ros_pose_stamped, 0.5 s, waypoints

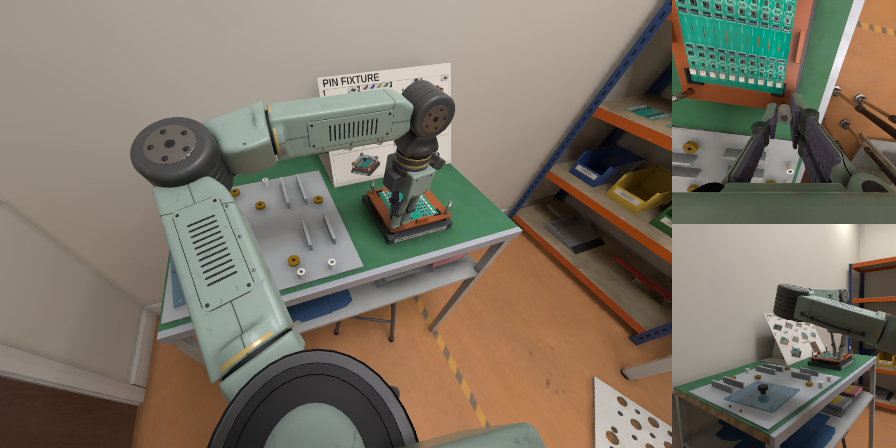R 602 -232 82, 0 0 -100, -96 -26 0, 15. Base. Camera 233 -15 503, 66 -13 -74, -19 -98 0
pose: {position: {x: 0.6017, y: -0.2320, z: 0.0821}, orientation: {x: -0.795, y: 0.607, z: 0.001, w: 0.000}}
gripper: {position: 0.0153}
base: {forward: 0.0000, left: 0.0000, turn_left: 0.000}

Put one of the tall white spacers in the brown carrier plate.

pose: {position: {x: 0.6015, y: -0.2319, z: 0.0675}, orientation: {x: -0.795, y: 0.607, z: 0.000, w: 0.000}}
gripper: {position: 0.0122}
